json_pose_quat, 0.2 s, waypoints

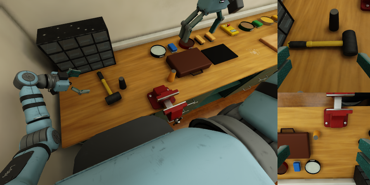R 377 -388 428, 0 0 -100, 2 100 0, 120. L 527 124 187, 24 -67 -70, -97 -23 -11, 120. Camera 82 -24 691, 47 -19 -87, -37 -93 0
{"right": {"position": [0.377, -0.388, 0.428], "rotation": [0.001, 0.009, 1.000, 0.002], "gripper": 0.120}, "left": {"position": [0.527, 0.124, 0.187], "rotation": [0.197, 0.710, -0.589, 0.331], "gripper": 0.120}}

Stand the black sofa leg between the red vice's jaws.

{"right": {"position": [0.372, -0.400, 0.414], "rotation": [0.009, 0.057, 0.998, 0.023]}, "left": {"position": [0.526, 0.124, 0.187], "rotation": [0.201, 0.711, -0.588, 0.329]}}
